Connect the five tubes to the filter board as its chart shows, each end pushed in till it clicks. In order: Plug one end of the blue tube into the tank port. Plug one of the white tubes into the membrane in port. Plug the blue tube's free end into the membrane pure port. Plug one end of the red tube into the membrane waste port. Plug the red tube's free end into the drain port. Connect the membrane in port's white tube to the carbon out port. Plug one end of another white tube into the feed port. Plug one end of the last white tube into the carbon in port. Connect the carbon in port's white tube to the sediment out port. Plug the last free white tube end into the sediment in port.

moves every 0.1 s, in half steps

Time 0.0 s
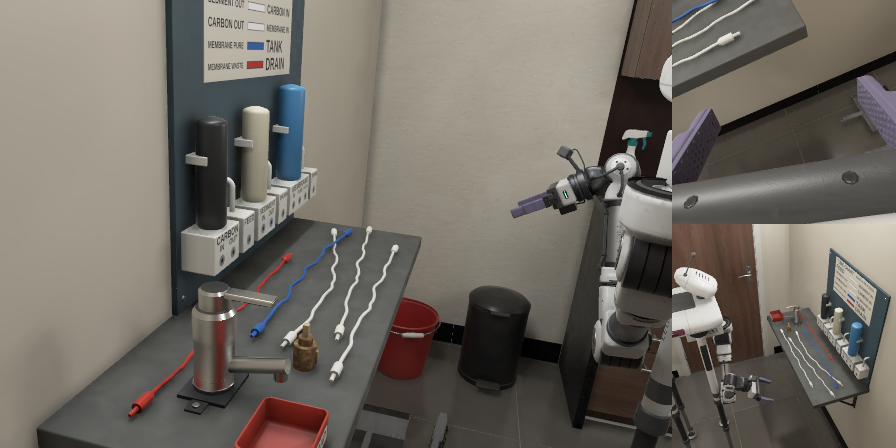C518 R609585559422553534544507590110e649631494

R500500500500500500460
R479500506499508497460e503500499
R449502515495518494460e507498498
R419504523494528492460e511492504
R404504526494534492460e511486512
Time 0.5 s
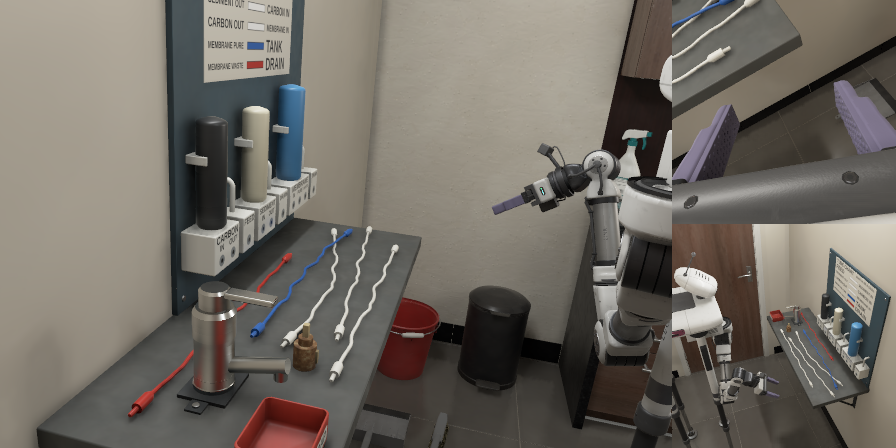C518 R597586562430557542556507583070e650631494

R399504527494536492467e492482525
R397504528494538492500
R397504528496538492500
R397504526497538495500
R397502526497538495500e467454552
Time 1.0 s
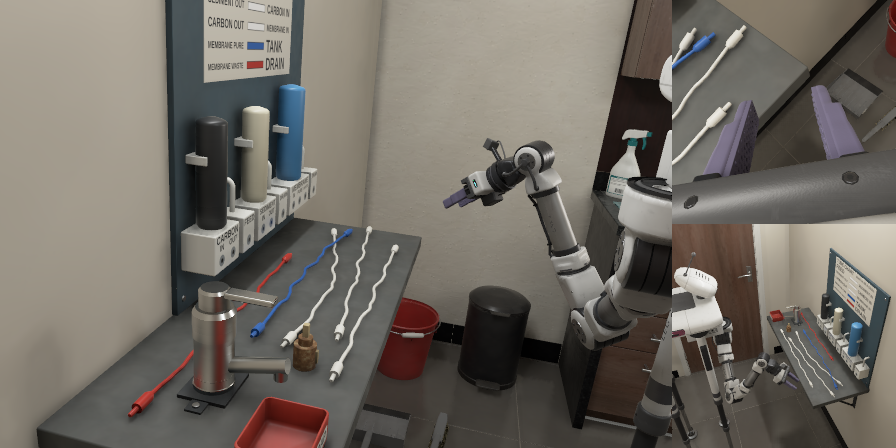C518 R571587568450563560580506560044e643626503

R395500525499538496500e484430562
R397500526499540496500e486410569
R398502524501538496500e471400571
R398502524501538496500e455392568
R398504524503538497500e436386562
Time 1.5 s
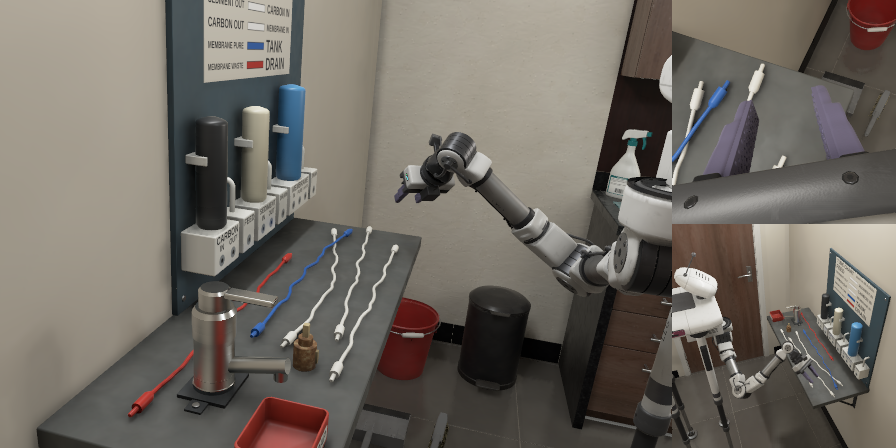C518 R545588574476564573595502530044e635604519

R397506522505538497500e421386550
R397512520505538497500e408390538
R399520520504538499500e392396524
R403528520506538500500e384408509
R415530517507532498500e388426496
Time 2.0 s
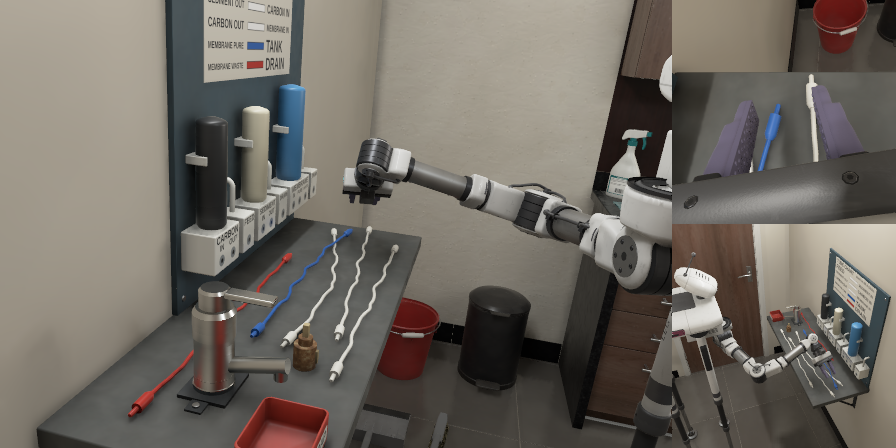C518 R520593580502559581600500497044e611577527

R433528512507526498500e401448487
R458520508503516499500e435472488
R482510503500508500500e473486493
R497502501e496494499
Re500502500
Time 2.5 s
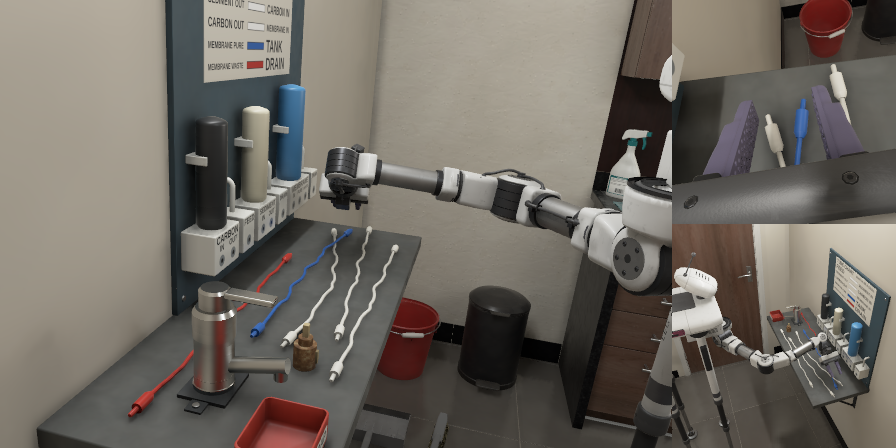C518 R513596581511557581599500487044e596569525

hold
hold
R500504500500500500483
R503522505e506488502
R506544513e510482503
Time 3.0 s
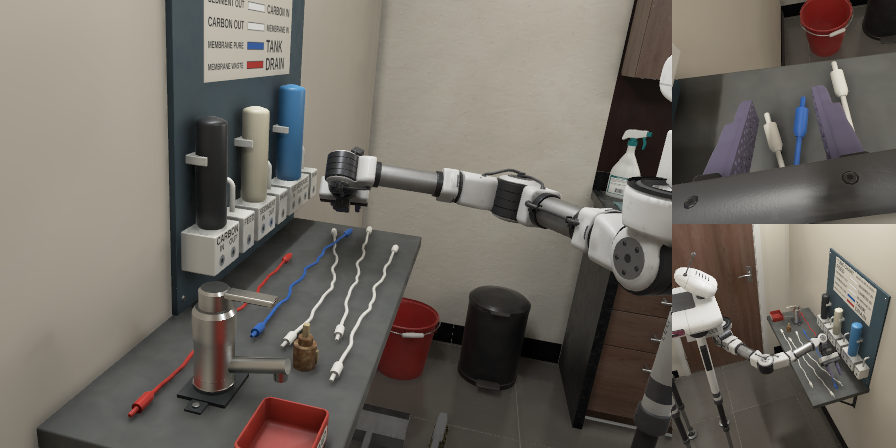C518 R514599582511557581599500487044e597569525

R509556518e510478503
R510560516499502502500e506482502
R507558511e502496501
R505550506
R501534503
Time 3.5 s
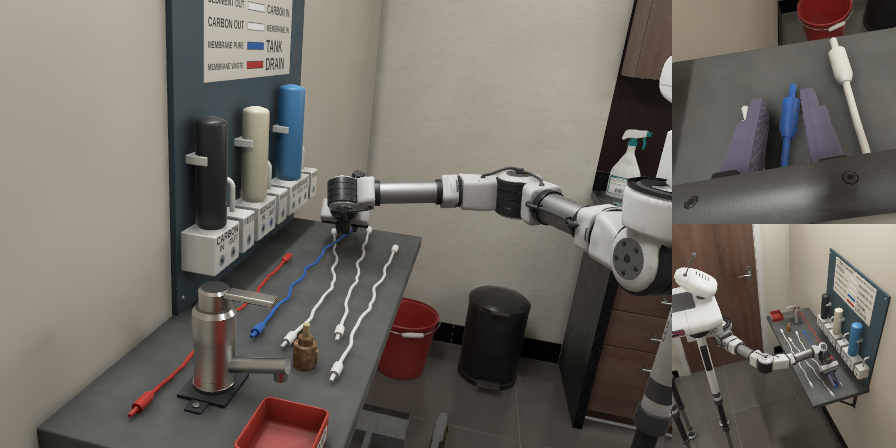C518 R516613585511557581599500486027e598567525

R502516501
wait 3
R498500499500500500473
hold
R500500500
hold
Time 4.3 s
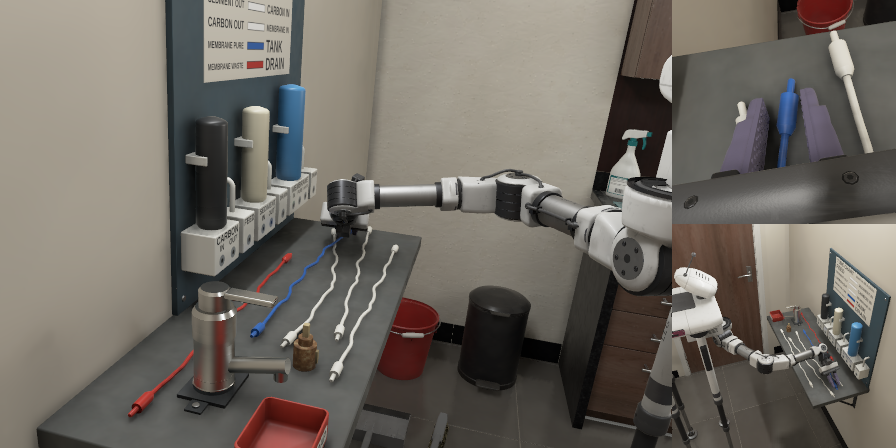C518 R516614585511558581599500486027e598568525

hold
hold
hold
hold
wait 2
R496484499500488500500
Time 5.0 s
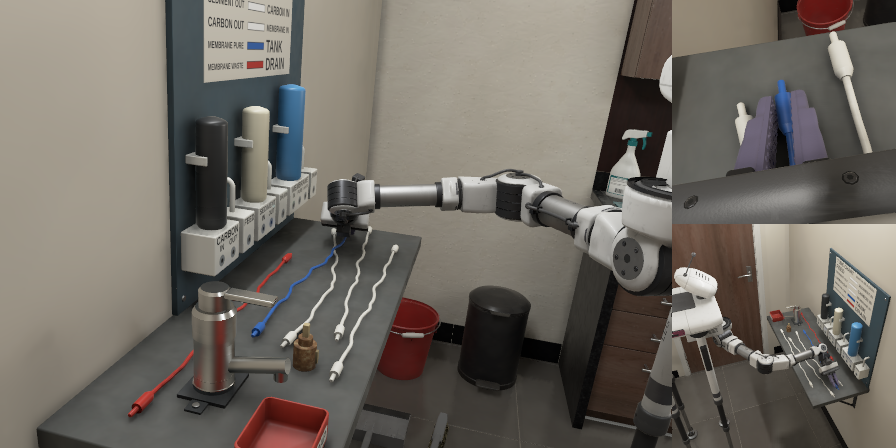C518 R516613585511557581599500486013e598568525

R494466498500474500500
R492450498502464501500
R492448498502462501500
R492450498502460501500
R492454499500460500500
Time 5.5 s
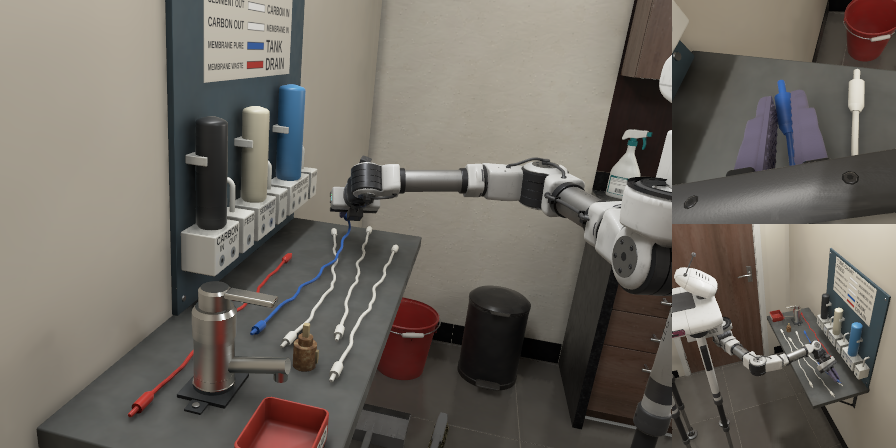C518 R514602584485557581598500518013e610562528

R493458502500460500500
R493460502500460500500
R496466505502460501500
R496470507502458501500
R497476510501458503500e554488496
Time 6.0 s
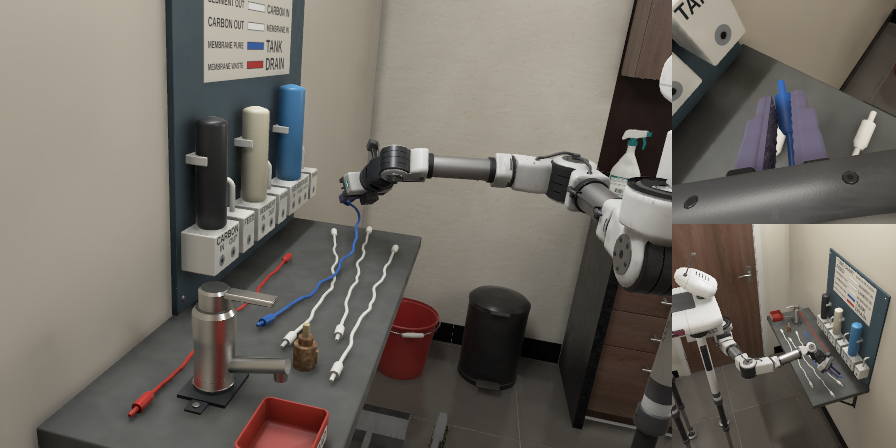C518 R512593585458557571586500551013e624558528

R499480510499460502500
R500484513500460500500
R500488513500460500500
R500488513500460500500
R500488513500458500500
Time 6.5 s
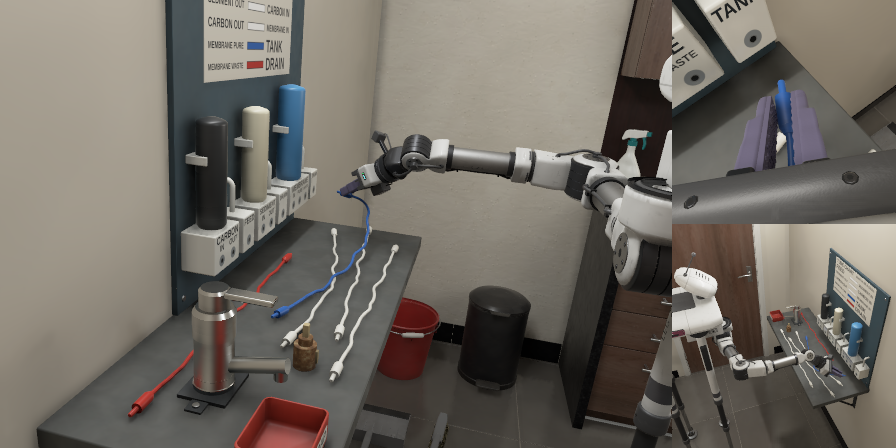C518 R512590588436557552563500577013e634556527

R502488513502458501500
R500490513502458501500
R489494513500460500500
R476498515500462500500
R459504516499468502500
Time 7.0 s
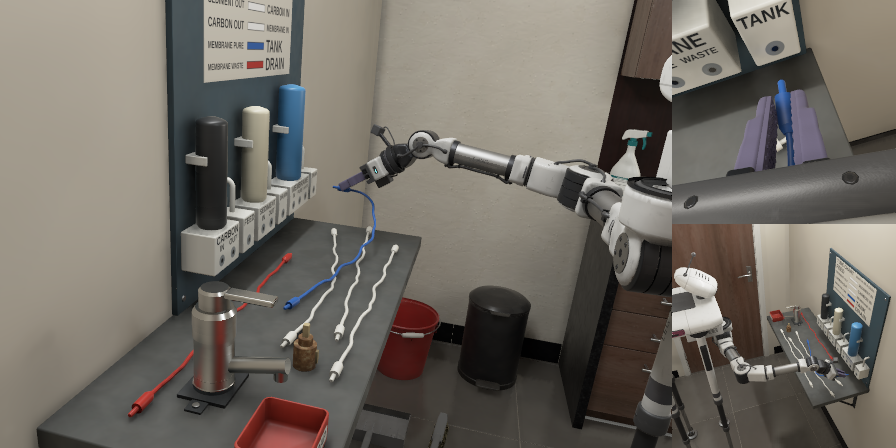C518 R509588592423557528534500594013e632563528

R453508516501476503500
R466508508
hold
R500500500
hold
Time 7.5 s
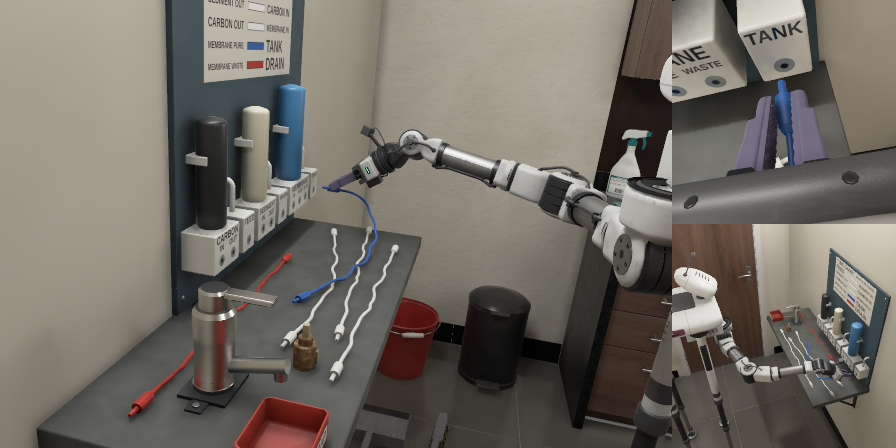C518 R504589594420556522527500596013e624567529

hold
R492510506
R484518512
R479516512
R481502508
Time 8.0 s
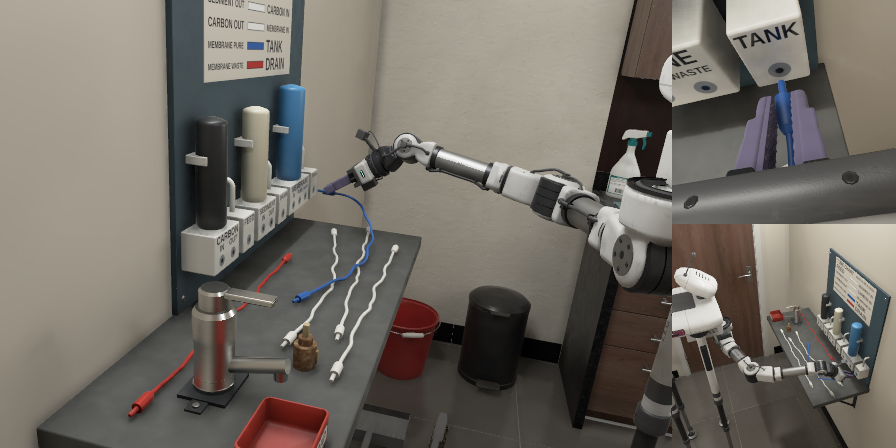C518 R500592595420556522527500596013e620569529

R486496506
R489500503
R491504503
R491504503
R489502503
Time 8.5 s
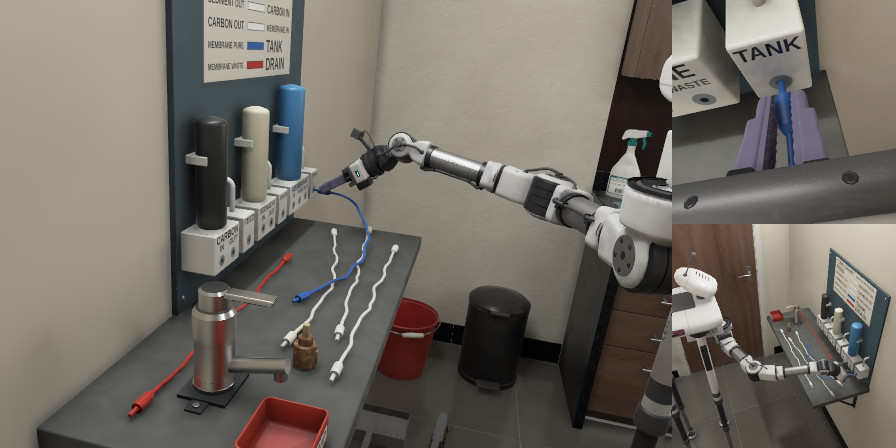C518 R498592596420556522526500596013e616568529

R487500502
R485502501
R485500501
R487500502
hold
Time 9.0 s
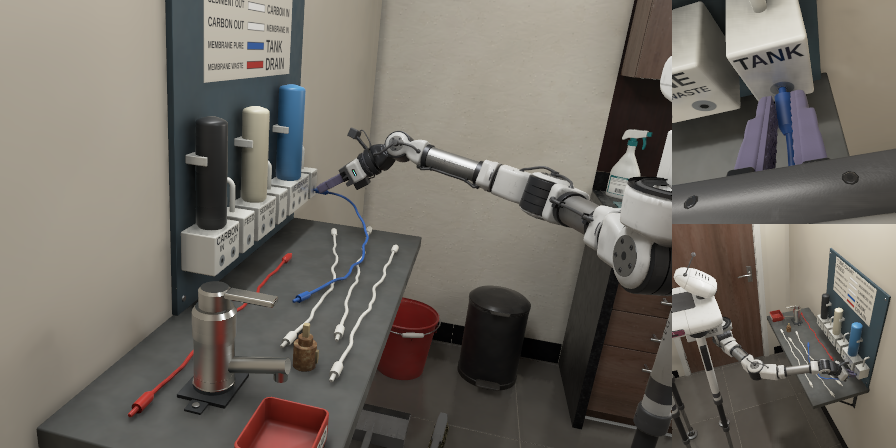C518 R496592597421557522527500596013e613568528

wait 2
R487502502
R483502501
R477502501
R470502503
R465502504501498504500
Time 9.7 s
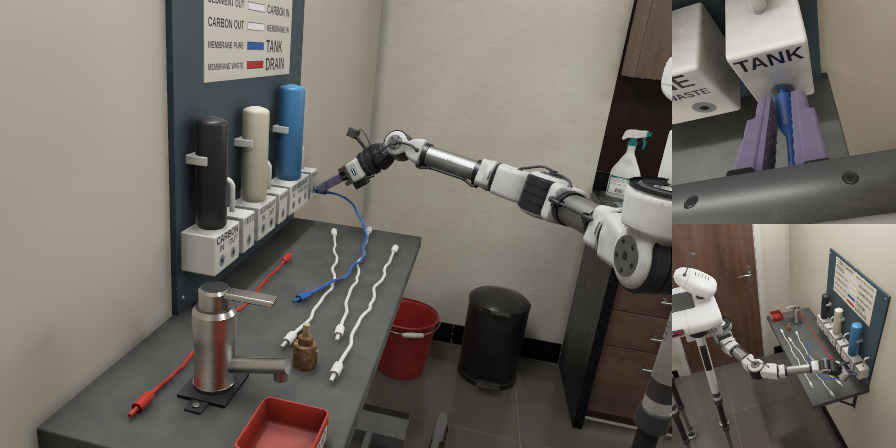C518 R496592597421558522527500596013e612567528

R461504502
R462504501
R465504499
hold
R471504499
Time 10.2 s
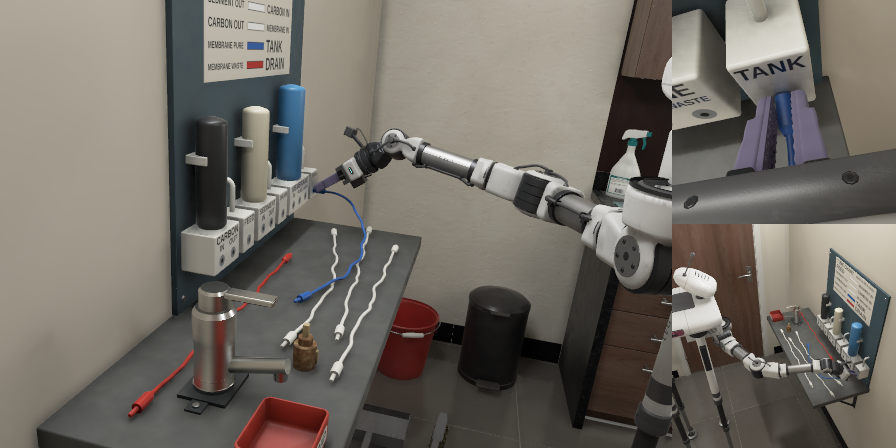C518 R494591597422558521526500596013e609567528

R487504500
R503502499503500505500
R504502499
hold
hold
hold
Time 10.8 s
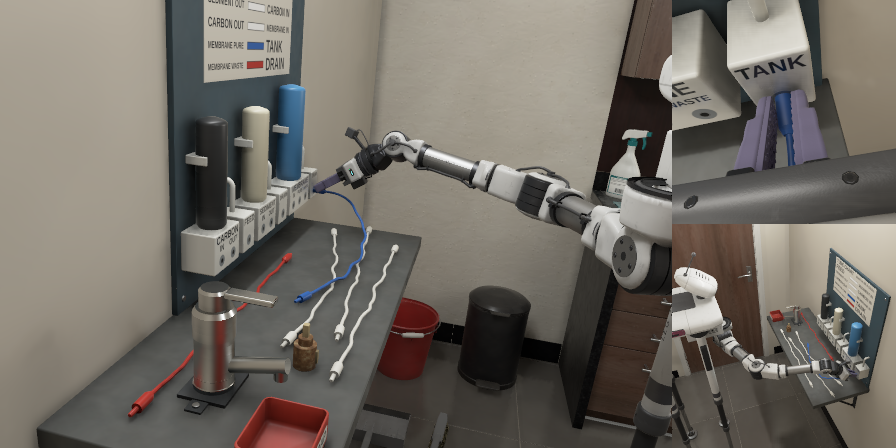C518 R494591597420556522526500596013e611568528

R503502499498500499512
hold
hold
hold
hold
hold
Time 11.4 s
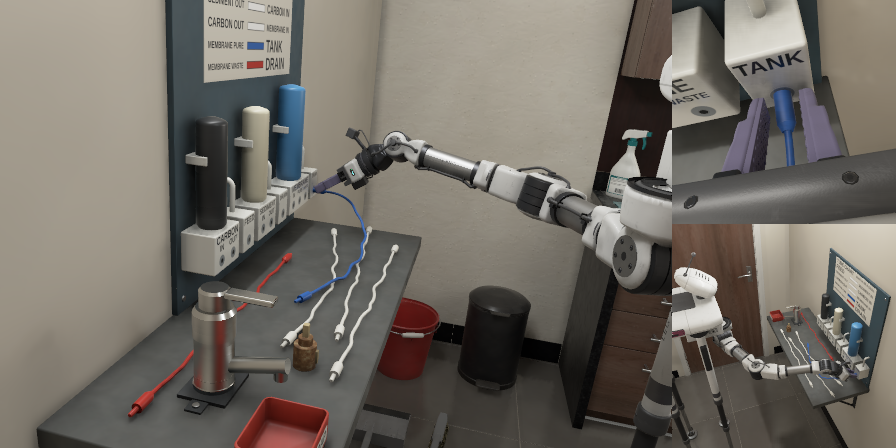C518 R495592597421557522527500596025e612568528

R514494496500506500500
R539480489501520498500
R557474480501532498500
R552478475500538500500
R536492474500540500500
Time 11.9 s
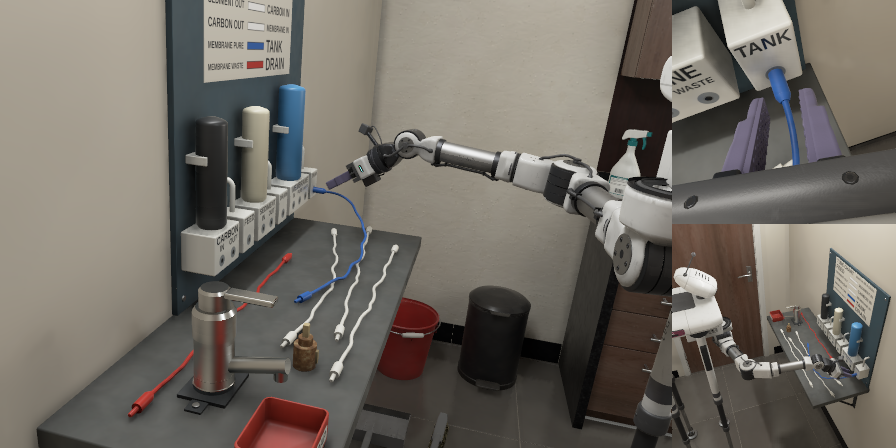C518 R504588594426557537544500590025e626559528

R519502473498542499500
R509508473498542499500
R503512476498542499500
R500516479498542499500
R502520480498542499500
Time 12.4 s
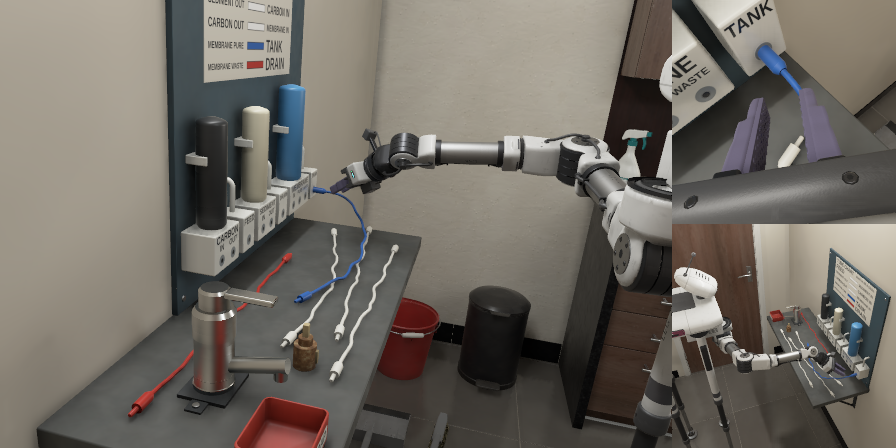C518 R507589588442557558570500571025e627548527

R502524482500542500500
R504528482500544500500
R501530484500544500500
R504532482498542499500
R504534482498542499500
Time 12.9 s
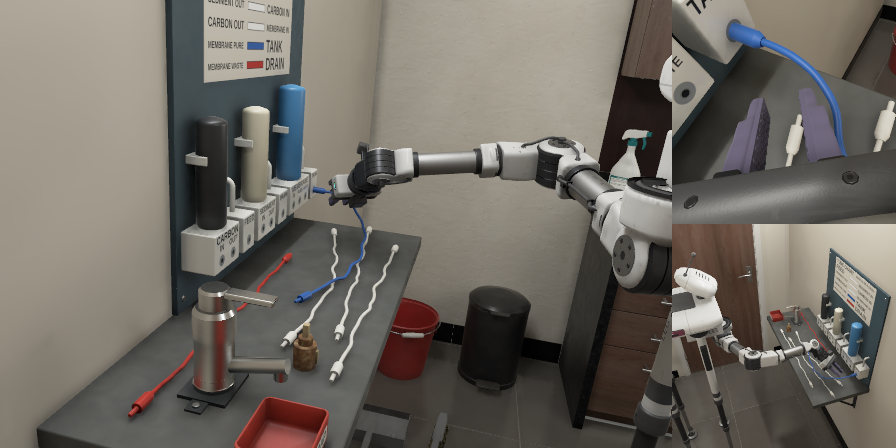C518 R508596583469557576593500538025e615550527

R505534483498542499500
R503530484498538499500
R502524486500530500500
R501516490500520500500
hold
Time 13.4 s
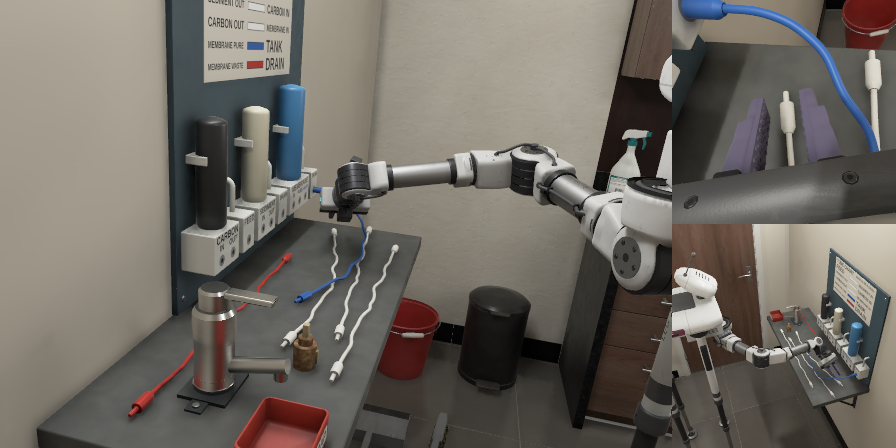C518 R509603579492557582600500509025e602554526

hold
hold
R497520510496500499496
R493542517
R492554518496500501500
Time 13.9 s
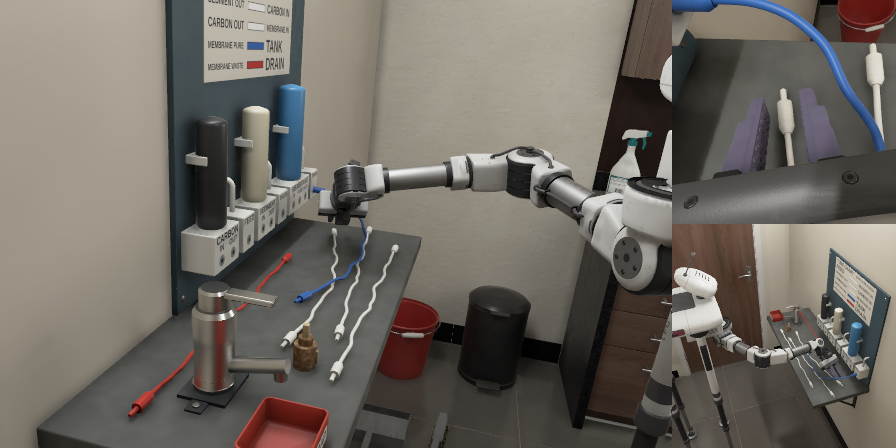C518 R509605581494558581600500508025e601556526

R494548511
R498530506498500499500
R499516502
hold
hold
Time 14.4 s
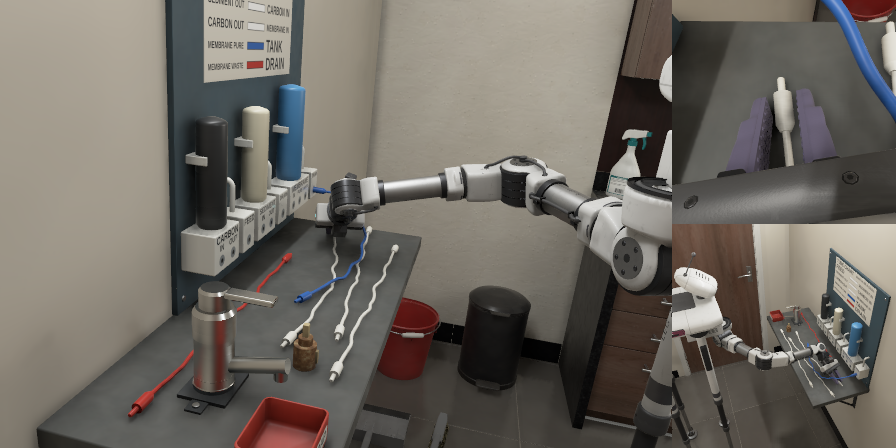C518 R508614583494560580600500508021e599560526

R500498500500498500479
hold
hold
hold
hold
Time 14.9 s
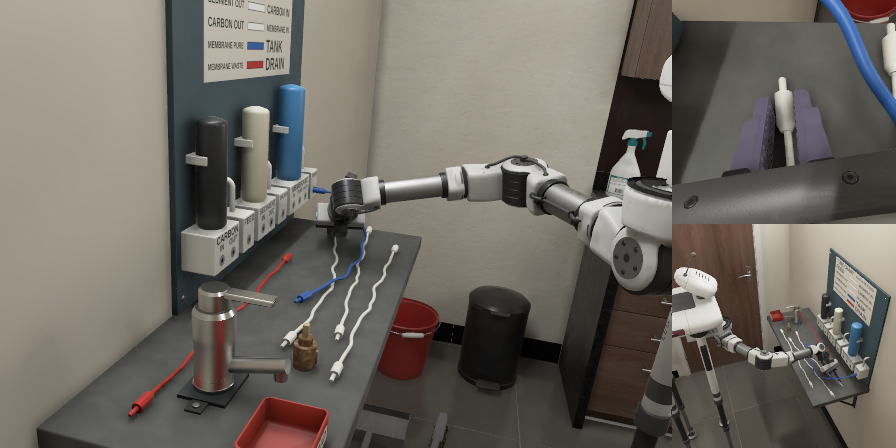C518 R508614583493560580600500509014e599560526

hold
hold
hold
R500480494500490500500
R500460487502476501500
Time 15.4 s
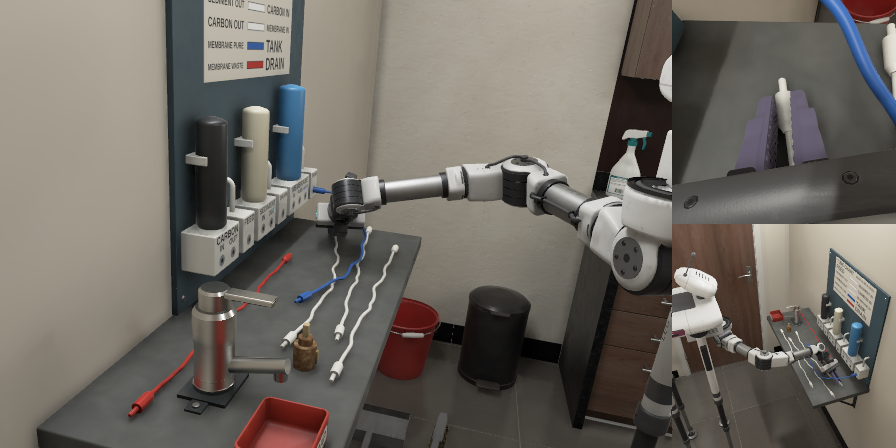C518 R507613582491560580599500511012e600560526

R499444483501466503500
R498446479500464500500
R497448476500462500500
R496454473502462501500
R496458473502462501500
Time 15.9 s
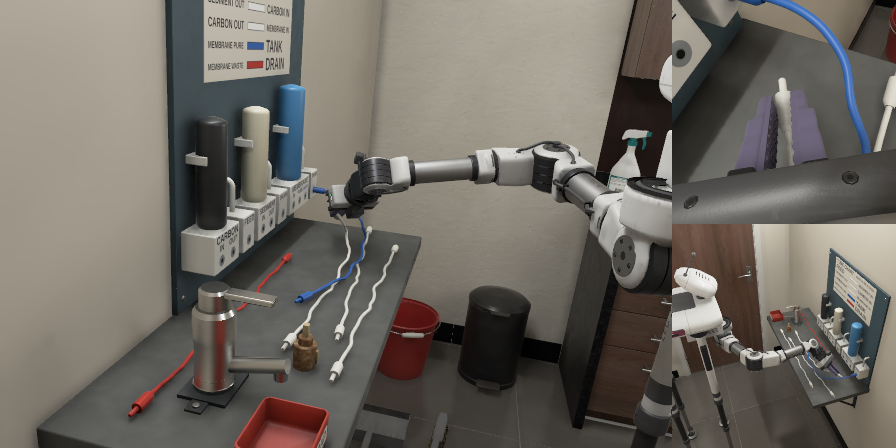C518 R507601577469559574592500538012e616552527

R494464473502462501500e549476497
R493470470502460501500e552478496
R491476468499460502500e550484495
R491482468499462502500
R491486468500462500500
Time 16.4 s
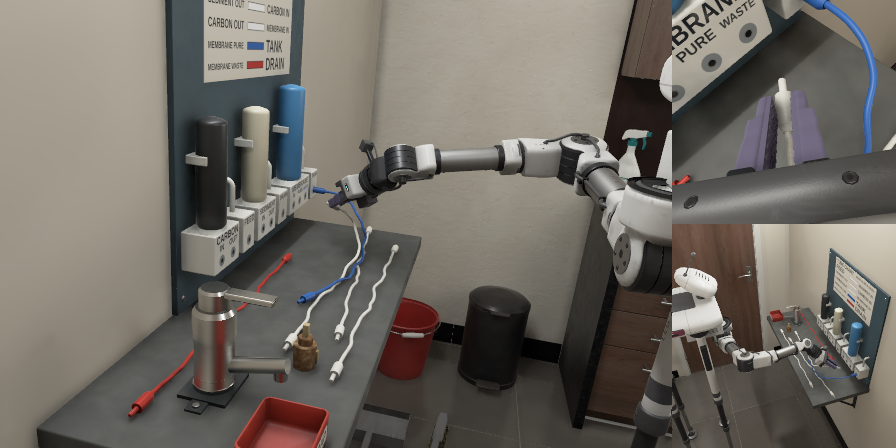C518 R506593569444559559572500569013e628547527

R490490465502460501500
R490492465502460501500
R491496463500462500500e521486494
R487496462500462500500e513480494
R477496467500462500500
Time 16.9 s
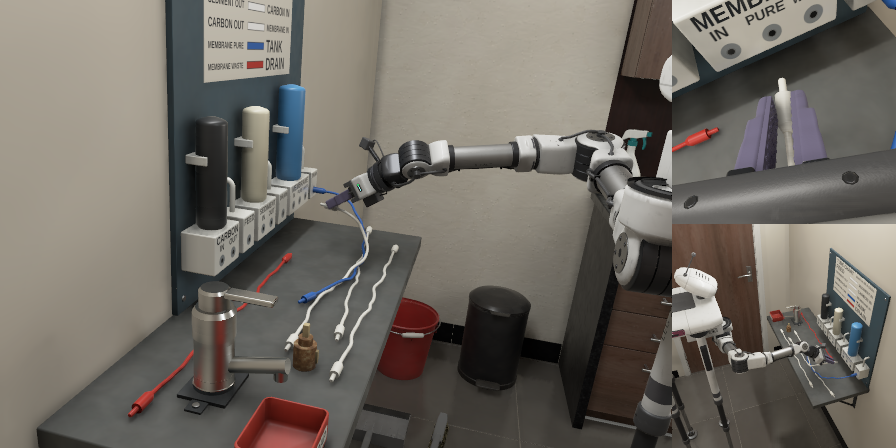C518 R503591560428558537545500589013e634544525

R464500474499464502500
R452506485499472502500
R451510497500482500500
R466506500500490500500
R487502500
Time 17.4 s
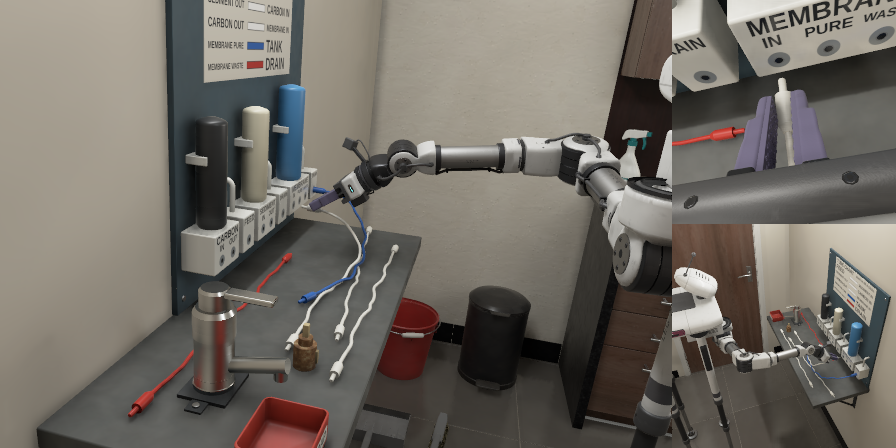C518 R493592556421558520525500597013e627548527

hold
hold
R487500506
R478500510
R474500509
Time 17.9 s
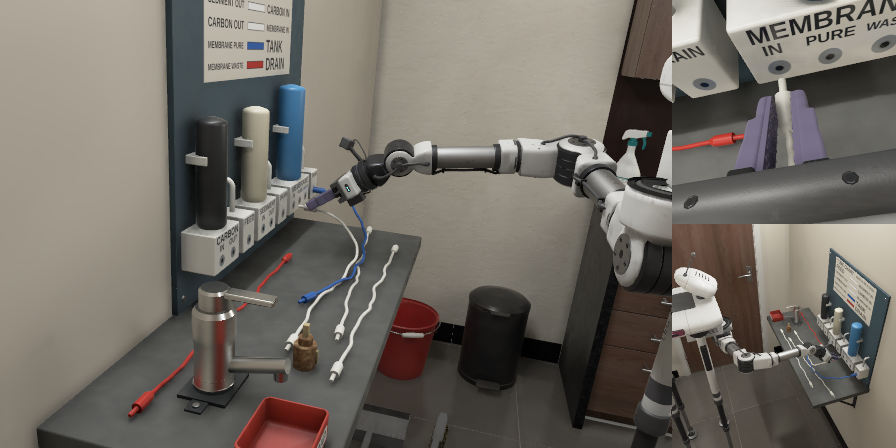C518 R491592557421558520525500597013e625549527

R481500507
R482500503
R484500503
R482502503
R478502503501500503500
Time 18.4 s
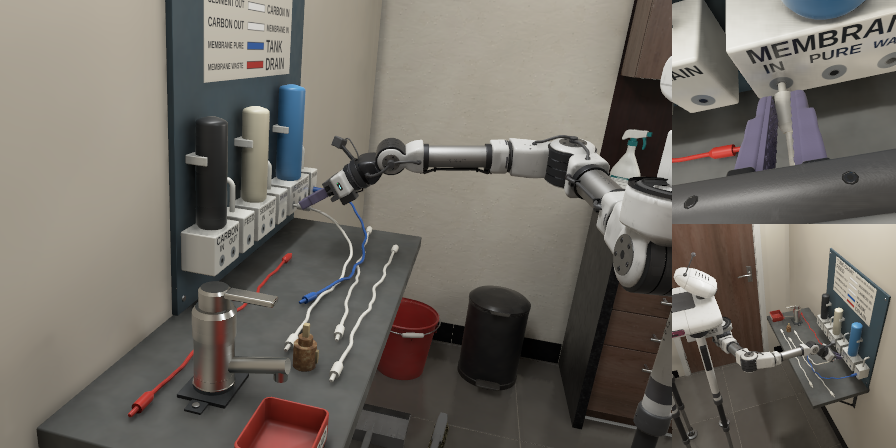C518 R487592558421558520525500597013e621549527

R473502504
R473502504
R469502505
R465502506502498507500
hold
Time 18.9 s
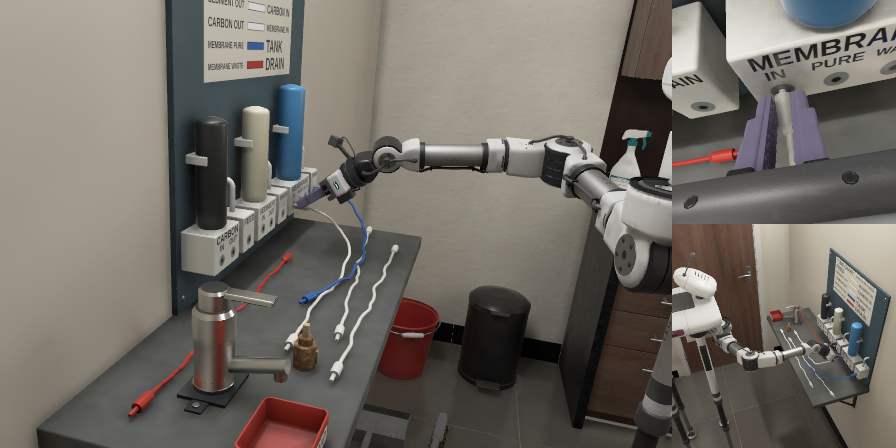C518 R486592559422559520525500597013e619550527

R467504504
hold
hold
R482502503502500507500
R496502501501500504500e504494499
R498502499
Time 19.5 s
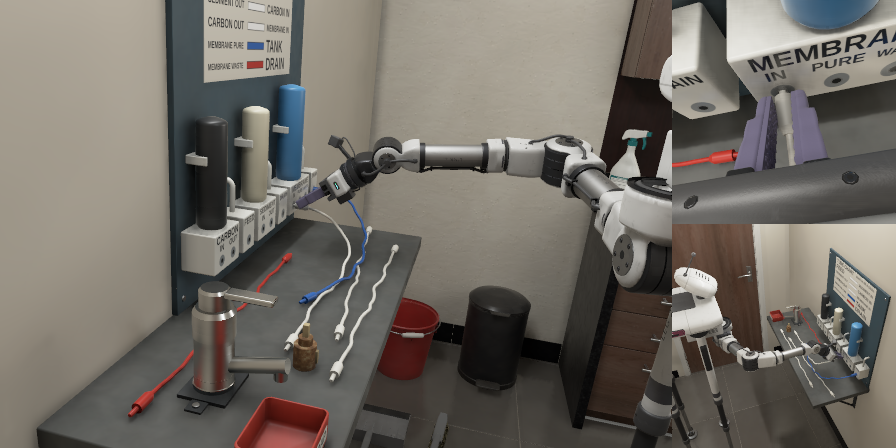C518 R486592559422559520525500597013e619549527

hold
R496502499
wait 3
R498502499499500502510
R500502500499500502507
hold
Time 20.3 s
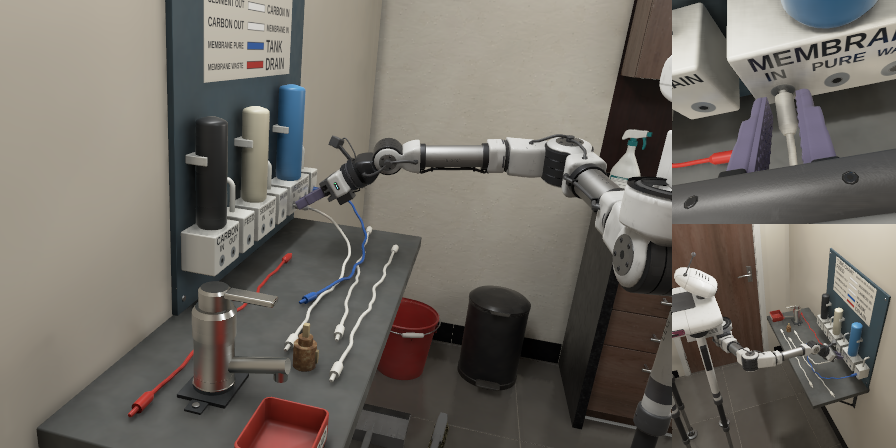C518 R486592559421558520525500597020e620549527

hold
R503500499
R521504494502502501500
R537506491
R532504493
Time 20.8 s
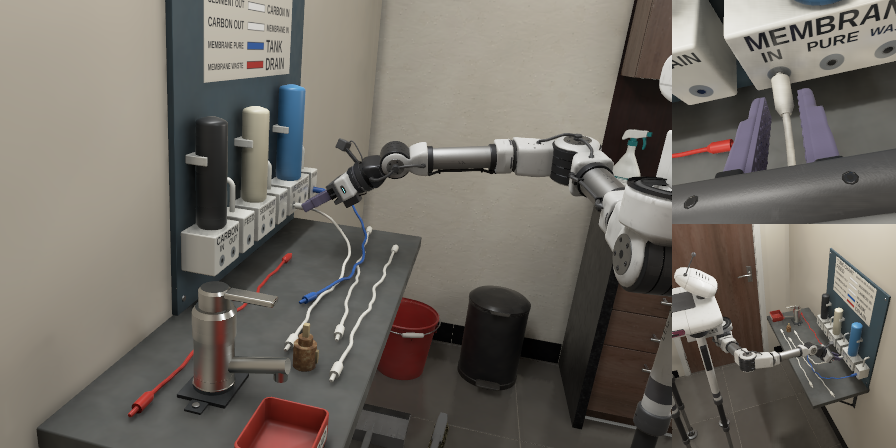C518 R491593558421557521526500597023e624548527

hold
hold
R498500499500500500480
hold
hold
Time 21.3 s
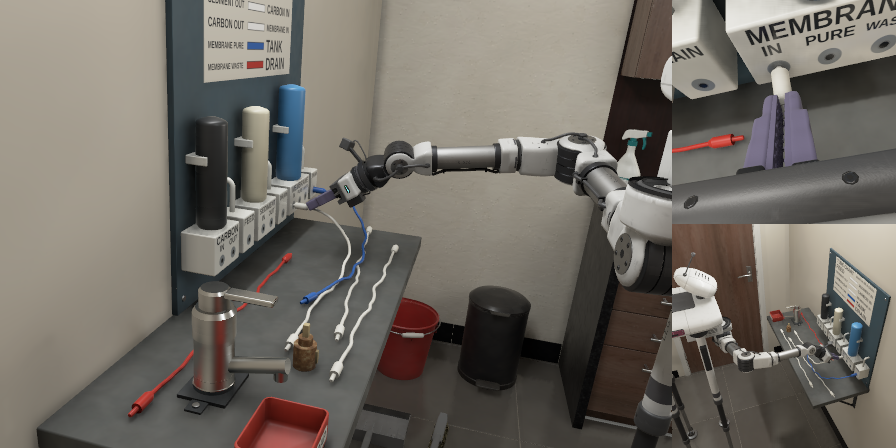C518 R491592557421557521526500597004e625547527

R497506501
hold
R493502502
R487500502
R480500502499500502500
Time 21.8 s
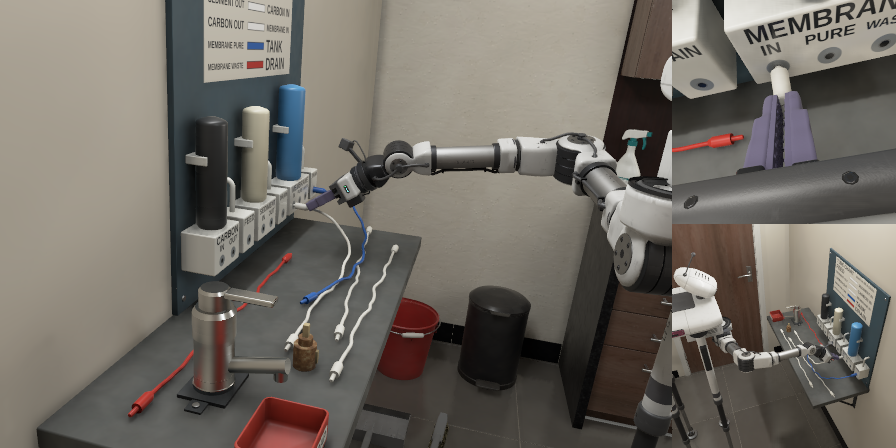C518 R491592557421558521526500597004e625547527

R474500502
R470500501501500504500
R466500502
R465500504
R467502506502498507500
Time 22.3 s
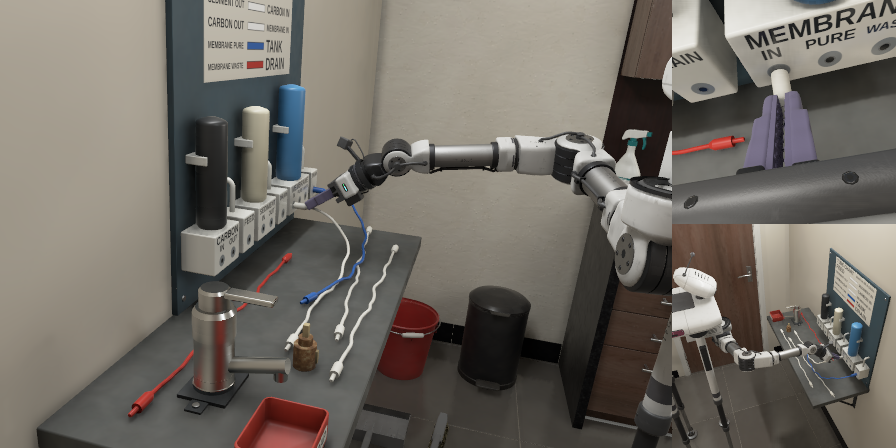C518 R490592558421558522526500596004e624547527

hold
R473508504
R472510502
R471510499
R471508499
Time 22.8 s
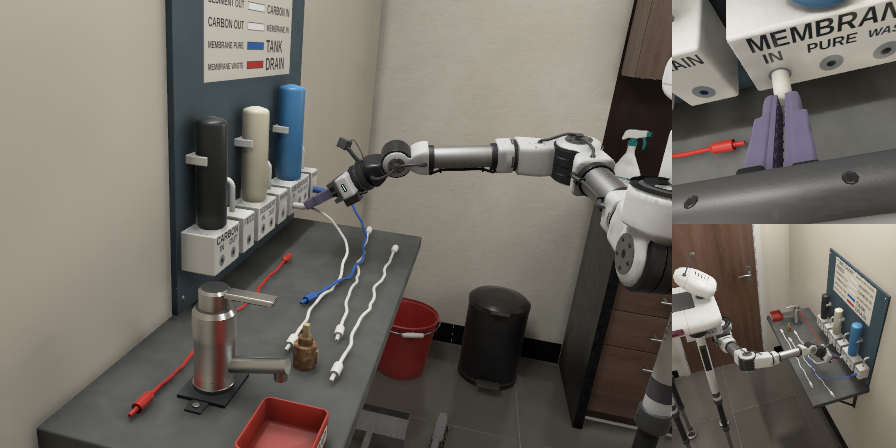C518 R490592558421557522526500596004e623548527

R475506500
R487506502499498502500
R499506502500500500500
R502506501
hold
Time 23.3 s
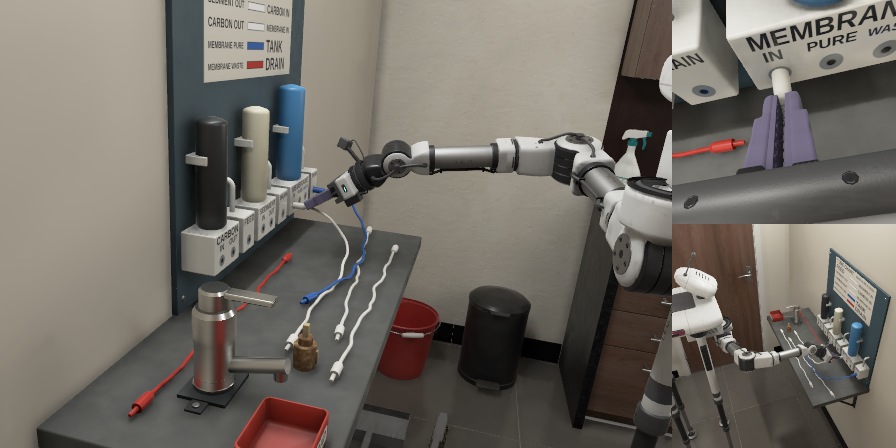C518 R490592557421557522526500596004e624547527

hold
hold
R500504500
R500504500501500498521
hold
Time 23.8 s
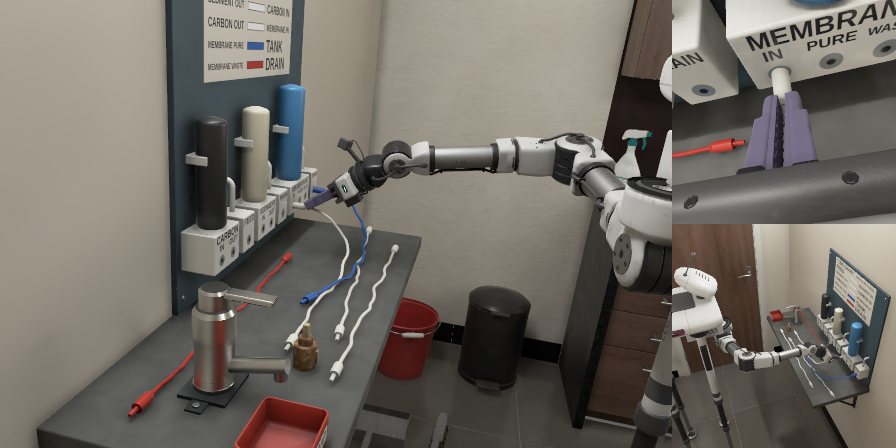C518 R490592557421557522526500596004e624547527

hold
hold
hold
hold
R505498497500498500500
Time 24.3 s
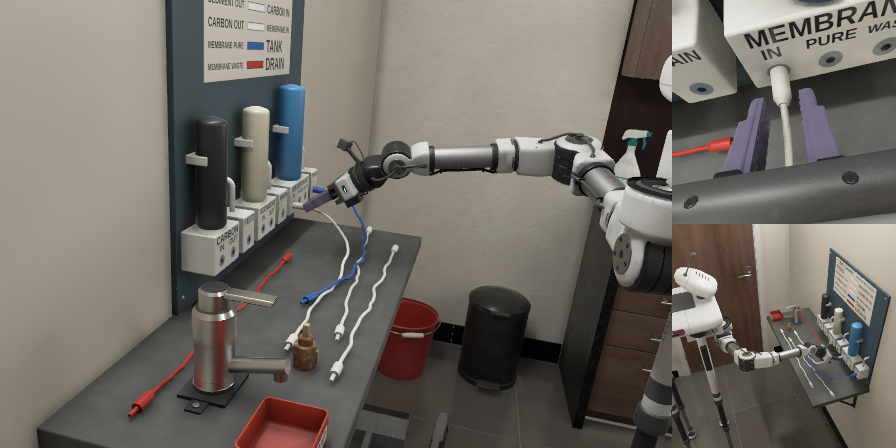C518 R490593557421557522526500596025e624547527

R529486482500490500500
R553476465500482500500
R554474444500472500500
R536482427500462500500
R511494420500458500500
